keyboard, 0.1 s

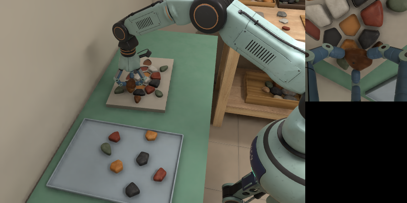R -101 696 848, 1 100 1, 1 1 -100, 45, tips 0 -31 134, 26 14 133, -28 15 133. Base. Camera 765, -1 69 72, 100 1 0

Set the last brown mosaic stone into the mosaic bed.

> x15 B -1 -4 0.0
